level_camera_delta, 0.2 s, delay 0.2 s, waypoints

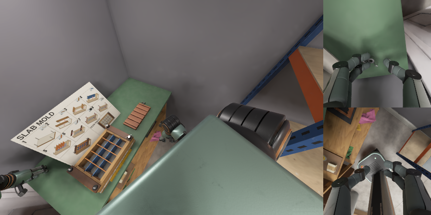R 46 705 253, 0 100 0, 99 0 12, 30, tips 0 -24 145, 12 23 146, -12 23 146. L -694 717 63, -13 95 27, -78 7 -62, 28, tips 0 22 145, 12 -23 147, -12 -23 147. Base. Camera 1586, 0 80 60, 100 0 0

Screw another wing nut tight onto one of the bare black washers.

R499499500500498500501t500500500i500499500m500499500 L500492500500500500504t500505500i500500500m500499500 B500500500
